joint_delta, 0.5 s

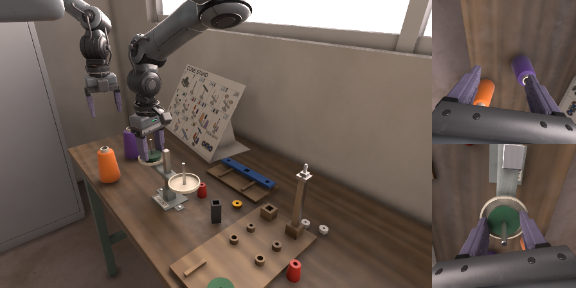R joints 71 -12 -118 85 -64 -17 80, 283 99 126, 0 0 -100, -95 -30 0, 51. L joints 78 79 -121 128 -55 -27 33, 243 360 185, 0 0 -100, 99 -13 0, 76. Torso joints 554. Base. Camera -9 -592 528, 54 70 -46, 80 -61 1

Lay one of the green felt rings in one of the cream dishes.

R498502501501499498500513 L499499500499501500499500 B500500500
